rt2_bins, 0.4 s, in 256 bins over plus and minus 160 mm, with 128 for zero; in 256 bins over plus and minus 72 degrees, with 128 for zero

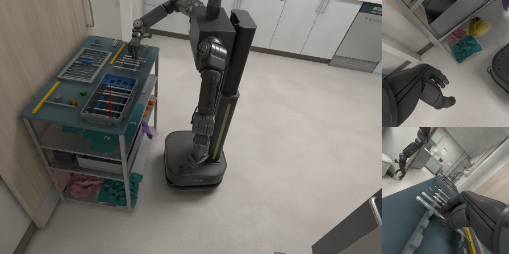R 426 -276 877, 10 37 -93, 24 89 38, 7, tips 12 29 105, 20 48 106, 5 49 106, -8 34 55, -18 33 50. L 141 380 535, -26 0 -97, -97 0 26, 30, tips 13 -18 105, 18 -61 105, 3 -60 105, -10 -61 102, -23 -62 92. Base. Camera 372 1216 1807, -17 -68 -72, -99 13 11

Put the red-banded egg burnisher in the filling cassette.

0 129 130 150 128 128 128 255 128 128 128 128 128 128 128 128 128 128 128 126 128 128 126 128 128 128 128 128 128 161 128 128 128 128 128 128 128 128 128 128 128 128 128 128 128 128 128 128
